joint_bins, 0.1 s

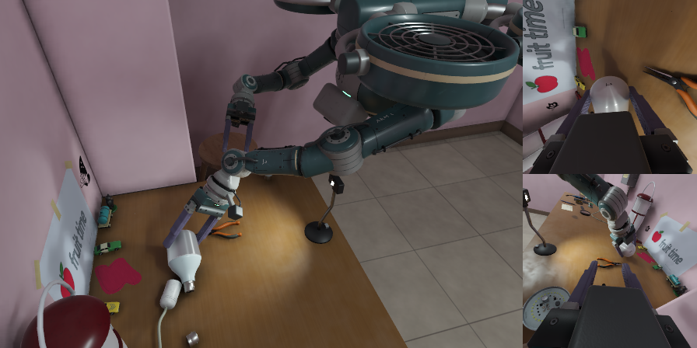R joints 33 34 -36 94 95 -49 -65, 417 -12 146, 31 89 -33, 94 -26 21, 46. L joints 72 14 -90 45 38 -53 -15, 587 191 50, 65 23 -73, -67 -29 -69, 68. Torso joints 484. Camera 537 726 678, -19 -74 -64, -97 25 0

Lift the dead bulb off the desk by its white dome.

128 127 128 127 128 128 128 147 131 141 130 154 128 119 134 186 128
